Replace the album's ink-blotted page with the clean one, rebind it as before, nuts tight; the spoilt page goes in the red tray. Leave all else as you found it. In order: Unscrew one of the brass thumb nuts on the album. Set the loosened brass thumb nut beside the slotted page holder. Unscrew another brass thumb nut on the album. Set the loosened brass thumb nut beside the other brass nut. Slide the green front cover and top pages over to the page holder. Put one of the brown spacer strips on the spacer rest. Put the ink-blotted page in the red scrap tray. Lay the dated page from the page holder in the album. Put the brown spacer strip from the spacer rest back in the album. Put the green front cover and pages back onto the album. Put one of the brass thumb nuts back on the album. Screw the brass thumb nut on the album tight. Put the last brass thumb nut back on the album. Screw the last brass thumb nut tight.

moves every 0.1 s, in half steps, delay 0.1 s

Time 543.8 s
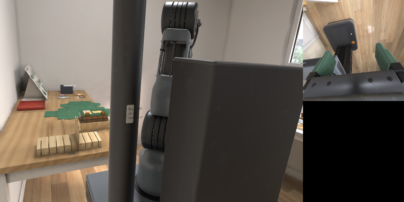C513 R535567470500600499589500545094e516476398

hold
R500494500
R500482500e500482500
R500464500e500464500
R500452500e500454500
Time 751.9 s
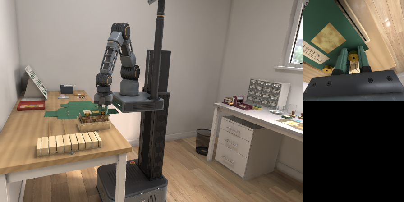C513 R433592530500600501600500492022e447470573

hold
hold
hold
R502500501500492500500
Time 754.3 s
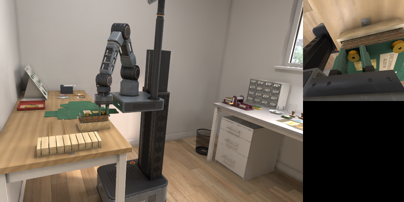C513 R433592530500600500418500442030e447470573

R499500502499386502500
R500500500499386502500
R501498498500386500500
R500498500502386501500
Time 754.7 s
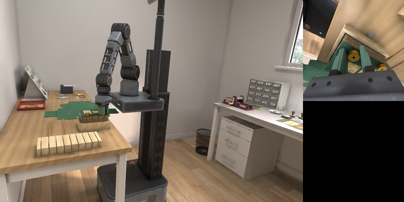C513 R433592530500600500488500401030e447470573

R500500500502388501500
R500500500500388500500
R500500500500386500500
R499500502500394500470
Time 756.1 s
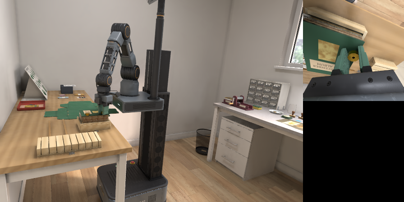C513 R433592530500600500573500432024e447470573

R500500500500614500500
R500500500498614499500
R500500500498614499500
R500500500500614500500
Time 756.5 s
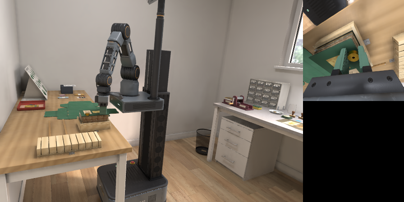C513 R433592530500600500499500400024e447470573

R500500500500614500500
R500500500498614499500
R500500500498616499500
R500500500500614500500
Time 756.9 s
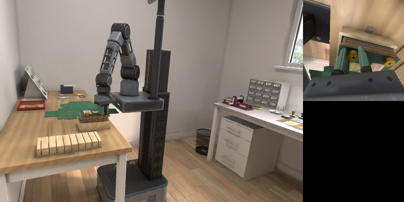C513 R433592530500600500425500434024e447470573

R500500500500614500500
R500500500500614500500
R500500500500614500500
R500500500500614500500
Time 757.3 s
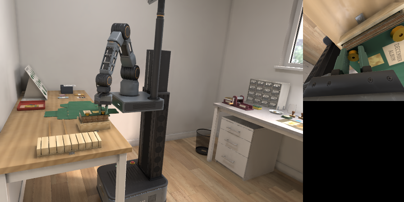C513 R433592530500600501401500512024e447470573

R500500500500614500500
R500500500500614500500
R500500500500614500500
R500500500500614500500
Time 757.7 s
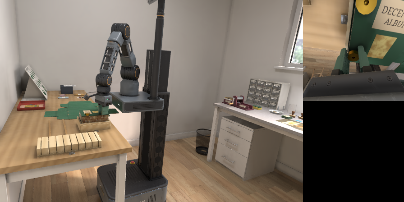C513 R433592530500600501442499582024e447470573

R500500500500614500500
R500500500500614500500
R500500500499614502500
R500500500499614502500
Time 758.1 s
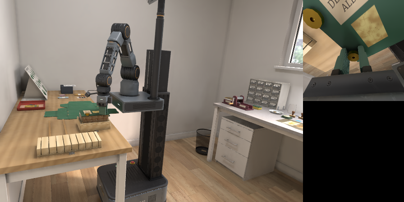C513 R433592530500600501522499598024e447470573

R500500500498614499500
R500500500498614499500
R500500500500614500500
R500500500500614500500
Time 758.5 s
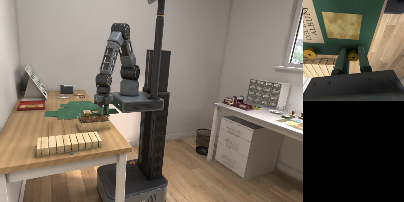C513 R433592530500600501587500549024e447470573

R500500500500606500510
R500500500500568500507
hold
hold
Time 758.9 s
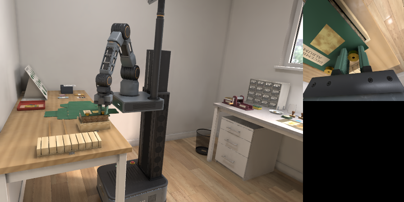C513 R433592530500600501599500490024e447470573

hold
hold
R500500500500492500500
R500500500500454500500
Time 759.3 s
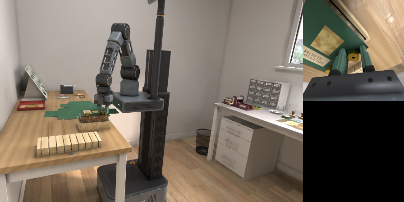C513 R433592530500600501600500490031e447470573

R500500500500412500500
R499500502500392500500
R499500502500388500500
R500500500500386500500
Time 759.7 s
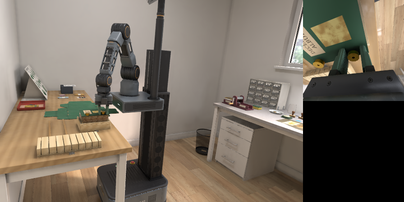C513 R433592530500600501586500551031e447470573

R500500500500386500500
R500500500500386500500
R500500500500386500500
R500500500500386500500
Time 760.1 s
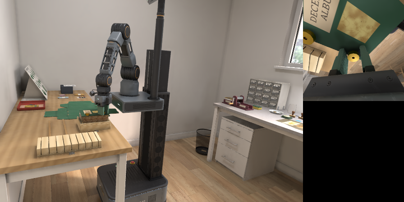C513 R433592530500600500520500598031e447470573

R500500500500386500500
R500500500500386500500
R500500500500388500500
R500500500500388500500
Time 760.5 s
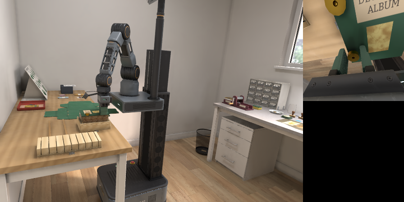C513 R433592530500600500441500581031e447470573

R500500500500386500500
R500498500499386502500
R500498500499386502500
R500500500500386500500
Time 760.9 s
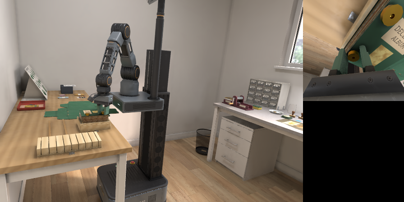C513 R433592530500600500401500511031e447470573

R500500500502388501500
R500500500502388501500
R500500500500386500500
R499500502500386500500
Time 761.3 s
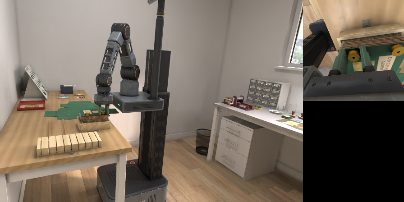C513 R433592530500600500425500434031e447470573

R499500502500386500500
R500500500500386500500
R500500500500388500500
R500500500499388502500
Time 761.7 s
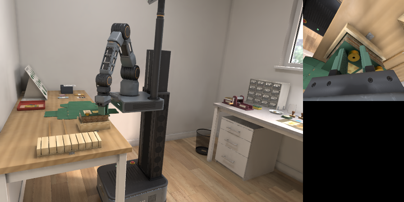C513 R433592530500600500499500400031e447470573

R500500500499386502500
R500500500500386500500
R500500500502394501469
R500500500500430500500
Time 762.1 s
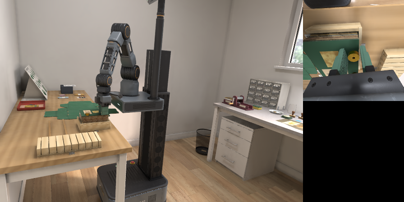C513 R433592530500600500573500431031e447470573

R500500500500468500500
hold
hold
hold
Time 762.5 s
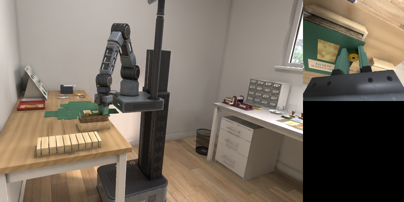C513 R433592530500600500587500450022e447470573

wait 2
R500500500500546500500
R500500500500594500500
R500500500500612500500
R500500500500614500500
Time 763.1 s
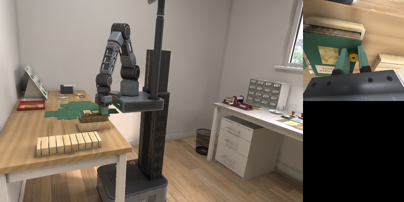C513 R433592530500600500557500418022e447470573

R500500500498614499500
R500500500498614499500
R500500500498614499500
R500500500498614499500
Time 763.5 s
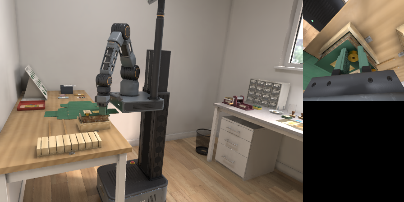C513 R433592530500600500478500402022e447470573

R500500500498614499500
R500500500500614500500
R500500500500614500500
R500500500498616499500
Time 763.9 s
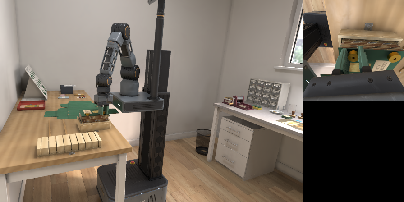C513 R433592530500600501413500451022e447470573

R500500500498614499500
R500500500500614500500
R500500500500614500500
R500500500500614500500
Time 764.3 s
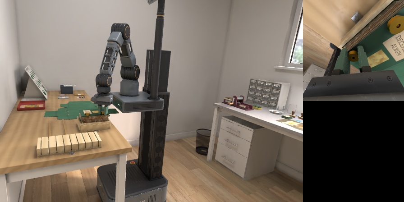C513 R433592530500600500405500532022e447470573

R500500500500614500500
R500500500498614499500
R500500500498614499500
R500500500498614499500
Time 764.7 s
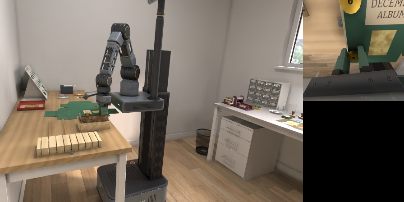C513 R433592530500600501460499592022e447470573

R500500500498614499500
R500500500498614499500
R500500500498614499500
R500500500498614499500
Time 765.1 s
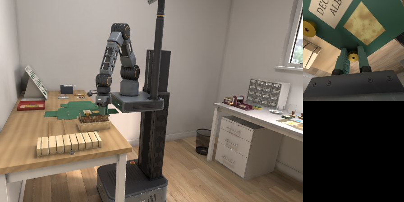C513 R433592530500600501541499591022e447470573

R500500500500616500500
R500500500500614500500
R500500500500614500500
R500500500500606500510
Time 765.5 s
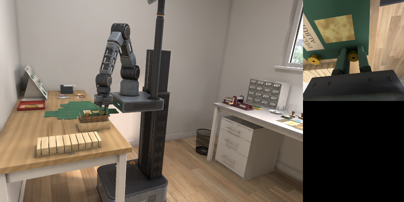C513 R433592530500600501595500530022e447470573

R500500500500568500508
R500500500500526500500
hold
R500500500499492502500
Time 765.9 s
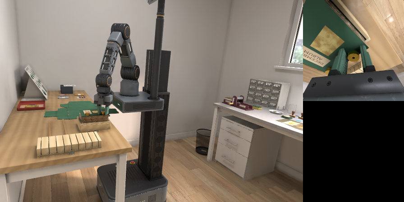C513 R433592530500600501599500489032e447470573

R500498500499454502500
R500498500500412500500
R500500500500390500500
R500500500500386500500
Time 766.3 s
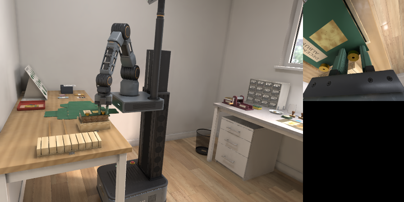C513 R433592530500600500595500532030e447470573

R500500500500386500500
R500500500500388500500
R500500500502388501500
R500500500502386501500
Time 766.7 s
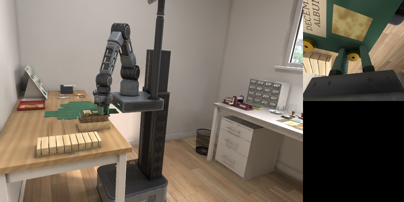C513 R433592530500600500541500591030e447470573

R500500500500386500500
R499500502500386500500
R499500502500386500500
R500500500500386500500
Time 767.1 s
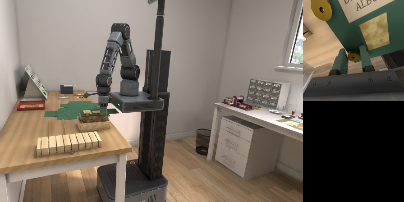C513 R433592530500600500459500591030e447470573

R500500500500388500500
R500500500500388500500
R500500500500386500500
R500500500502386501500
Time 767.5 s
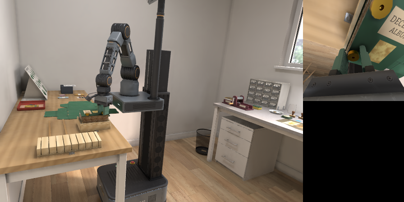C513 R433592530500600500405500532030e447470573

R500500500500386503500
R500500500500388500500
R500500500500386500500
R500500500500386500500
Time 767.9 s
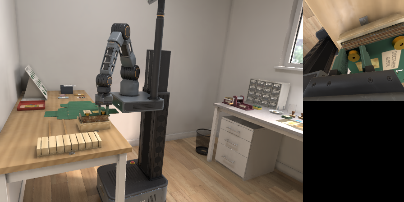C513 R433592530500600500413500451030e447470573

R500500500500386500500
R500498500500388500500
R500500500500388500500
R500500500500386500500
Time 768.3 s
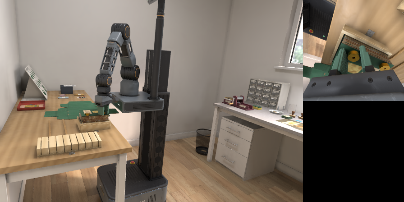C513 R433592530500600500478500403030e447470573

R500500500499386502500
R499500502499386502500
R500500500500386500500
R500500500500394500470
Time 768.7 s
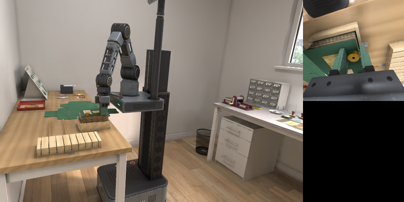C513 R433592530500600500557500418030e447470573

R500500500500430500500
R500498500500470500500
R498498499500492500500
R500500500
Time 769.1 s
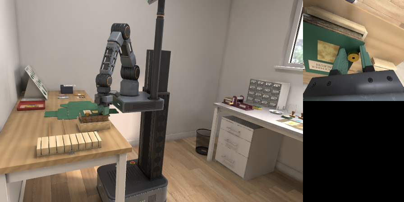C513 R433592530500600500586500449027e447470573

hold
hold
hold
hold
R499500502500546500500
